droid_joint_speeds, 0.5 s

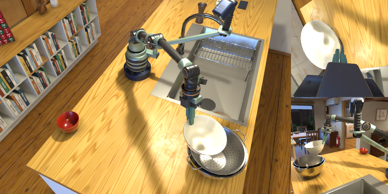R joints -47 57 24 85 71, 424 454 1182, 17 18 -97, -40 -89 -23, 3. Camera 999 521 1968, -59 -28 -76, -42 91 -1

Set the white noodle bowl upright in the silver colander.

[-0.22, 0.13, 0.26, -0.52, 0.56, 0.99]
